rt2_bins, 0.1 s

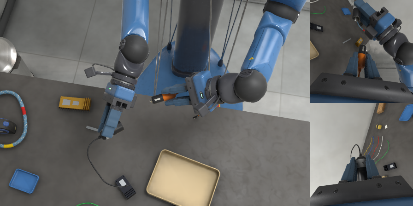R 505 -250 278, 89 -25 -37, -45 -42 -79, 27. L 400 -94 297, -4 -82 -57, -74 -36 57, 22. Base. Camera 789 -101 1240, -36 -3 -93, -9 100 0

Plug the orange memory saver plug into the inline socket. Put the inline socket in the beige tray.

0 128 138 130 139 124 130 255 133 131 130 124 138 137 254 128 128 128
